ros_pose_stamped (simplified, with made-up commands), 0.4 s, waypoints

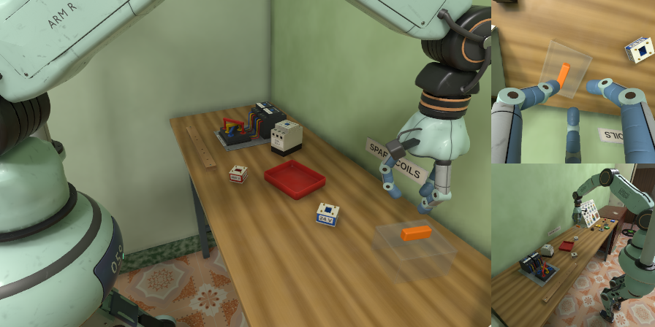R 609 -86 143, -1 0 -100, 16 99 0, 40, tips 0 -28 147, 25 14 147, -24 14 146. Base. Camera 269 -449 462, 12 85 -51, 98 -17 -5
pose: {position: {x: 0.6089, y: -0.0859, z: 0.1427}, orientation: {x: -0.080, y: -0.997, z: 0.000, w: 0.003}}
gripper: {position: 0.0404}
thumb: {thumb_x: 0.0000, thumb_y: -0.0281, thumb_z: 0.1466}
index: {index_x: 0.0245, index_y: 0.0140, index_z: 0.1468}
middle: {middle_x: -0.0243, middle_y: 0.0143, middle_z: 0.1461}
base: {forward: 0.0000, left: 0.0000, turn_left: 0.000}

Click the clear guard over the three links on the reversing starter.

pose: {position: {x: 0.6162, y: -0.1089, z: 0.1186}, orientation: {x: -0.016, y: -1.000, z: -0.003, w: -0.001}}
gripper: {position: 0.0410}
thumb: {thumb_x: 0.0000, thumb_y: -0.0288, thumb_z: 0.1467}
index: {index_x: 0.0241, index_y: 0.0144, index_z: 0.1462}
middle: {middle_x: -0.0245, middle_y: 0.0146, middle_z: 0.1462}
base: {forward: 0.0000, left: 0.0001, turn_left: 0.000}
